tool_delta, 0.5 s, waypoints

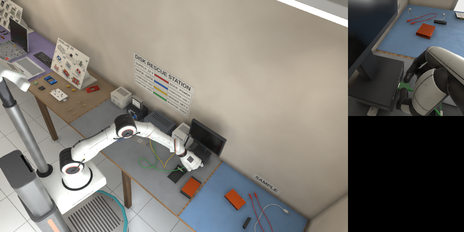R 317 1512 969, 24 87 43, 74 13 -67, 8, tips 25 43 156, 27 80 157, 9 64 89, -14 62 79, -32 60 72. Base. Camera 1550, 8 73 68, 99 -11 0

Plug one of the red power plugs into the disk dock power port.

R503499491500501501515t499492499i497516500m500497513r500496511l500498507 B500500500
